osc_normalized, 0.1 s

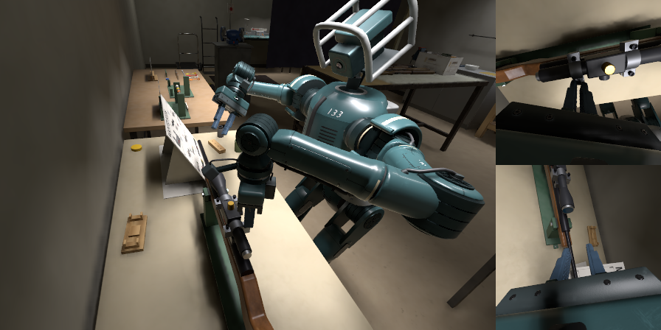R 448 -64 297, 51 51 -69, 81 -2 59, 30. L 467 277 235, 0 0 -100, -42 -91 0, 7. Base. Camera 622 625 629, -31 -77 -55, -94 33 7

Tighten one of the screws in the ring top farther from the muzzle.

[0.000, 0.000, 0.000, 0.000, 0.000, 0.000, 0.45, 0.000, 0.000, 0.000, 0.002, -0.007, -0.009, 0.69, 0.000, 0.000, 0.000]
